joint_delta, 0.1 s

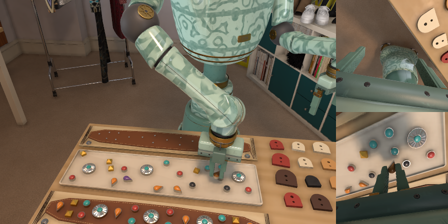R joints 61 43 -99 75 -125 65 -115, 442 -314 55, 0 -1 -100, 69 72 -1, 16. L joints 14 -4 -9 93 46 -131 57, 408 172 101, 0 0 -100, 0 -100 0, 110. Torso joints 448. Base. Camera 845 -683 628, -73 39 -57, 48 88 -1

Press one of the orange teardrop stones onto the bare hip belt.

R482504524549450523723484
